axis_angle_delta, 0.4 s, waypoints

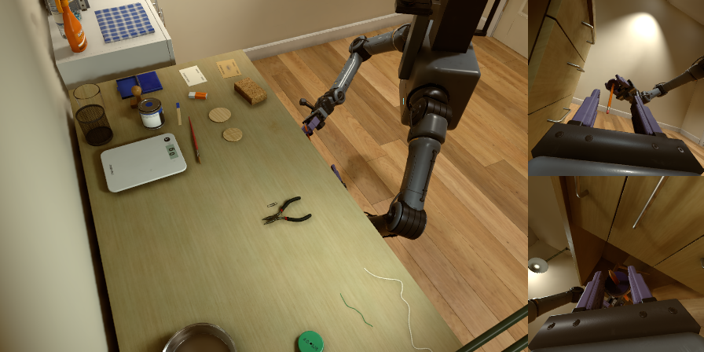R 428 64 501, 28 95 14, 62 -7 -78, 43. L 332 236 462, 46 -80 37, -89 -44 16, 56. Base. Camera 370 1296 1611, 12 -65 -75, -98 -18 0

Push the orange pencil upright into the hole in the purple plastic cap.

right position: -0.3 0.3 0.3; rotation: -0.89 -0.46 0.03 14.4; gripper: 3.6
left position: 0.0 0.0 0.0; rotation: -0.87 -0.41 -0.26 0.1
base: 0.0 0.0 0.0
